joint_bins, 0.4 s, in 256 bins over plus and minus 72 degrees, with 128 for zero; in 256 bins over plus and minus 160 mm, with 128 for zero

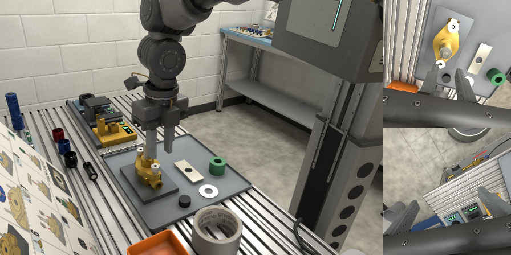R joints -38 139 37 130 -56 19 167, 412 -330 1129, 0 0 -100, 0 100 0, 110. L joints 100 12 -120 90 -62 10 -79, 548 124 973, 0 0 -100, -92 -39 0, 30. Torso joints 821. Base. Camera 656 652 1325, -28 -83 -48, -96 29 6

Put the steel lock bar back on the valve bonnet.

128 128 128 128 128 128 128 255 122 130 141 135 116 119 211 75 129 128 128 128
